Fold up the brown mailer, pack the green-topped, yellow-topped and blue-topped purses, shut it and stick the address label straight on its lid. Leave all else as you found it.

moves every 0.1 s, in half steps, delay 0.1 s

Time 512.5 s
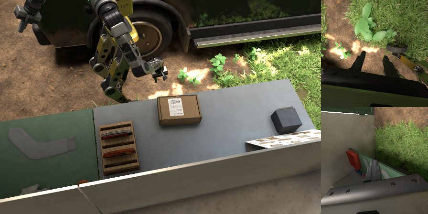C559 R327757513441575468566567535000e338702599 L516898544509600502404510472050e483799492

R502500499 B500500537
B500500550
L501500502 B500500561
R502500499 L500500503 B500500568
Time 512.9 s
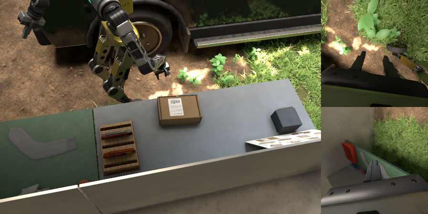C559 R337757501446575462561567543000e337702589 L520898554509600503409510461050e492799498

R500500497 B500500571
B500500571
B500500567
B500500559
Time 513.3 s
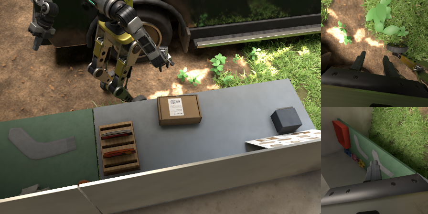C559 R358757480456575450549567556000e338702563 L523898575508600505420510440050e511799516

B500500549
R498500501 B500500536
B500500521
L502500499
